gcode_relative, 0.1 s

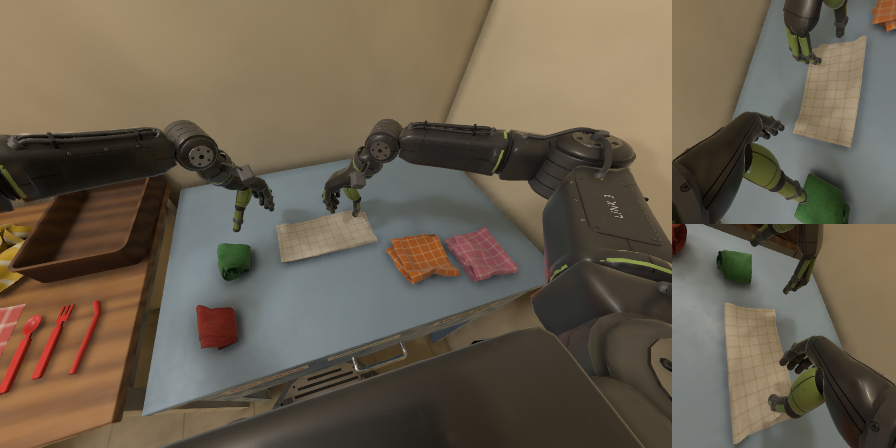R 485 -146 904, -15 -10 -98, 62 77 -17, 48, tips 15 15 124, 21 78 126, 4 79 125, -13 79 122, -28 81 110. L 504 79 928, -22 18 -96, -68 67 29, 96, tips 15 9 124, 21 -102 125, 4 -102 125, -13 -103 121, -28 -102 104. Base. Head -15 52. Camera 96 -21 1371, 59 -16 -79, -26 -97 0

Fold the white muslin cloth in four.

T1 G91 G1 X-1.1 Y4.5 Z-0.6 A0.3 B-1.1 C3.7 S47.7
T2 G91 G1 X-3.5 Y5.2 Z1.5 A-0.3 B-0.4 C-3.1 S95.4
